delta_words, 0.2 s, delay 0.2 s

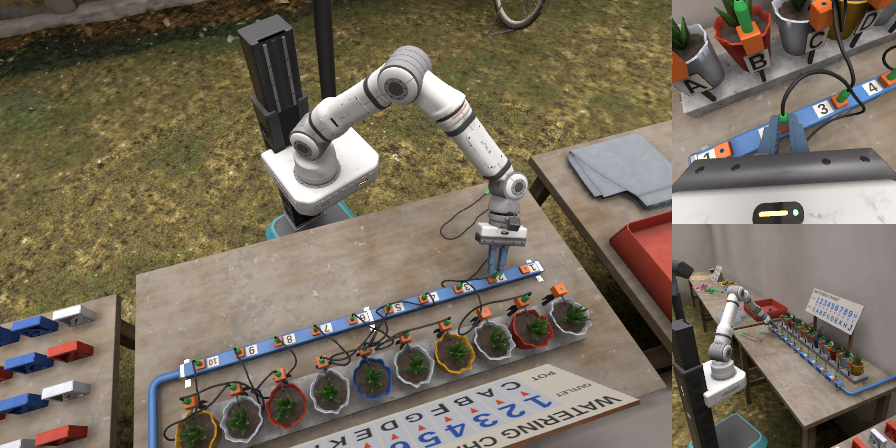R 377 891 392, -7 71 -70, -100 -2 7, 12. Base. Camera 969, -4 85 52, 100 5 0

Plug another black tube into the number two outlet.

R down 18 tipaway 1 close 11 B500500500
